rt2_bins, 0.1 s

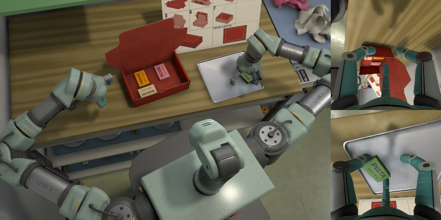R 356 -443 22, 0 0 -100, 78 63 0, 78, tips 0 -48 147, 39 23 146, -41 25 147. L 498 104 141, 30 -30 -91, 70 71 0, 53, tips 0 35 147, 30 -17 146, -30 -17 146. Base. Camera -37 176 1116, 34 -22 -91, -47 -88 4

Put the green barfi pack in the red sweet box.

0 128 128 129 128 128 128 151 128 130 128 126 127 127 129 127 127 128 128 128 128 128 128 159 128 128 128 128 128 128 128 128 128 128 128 128
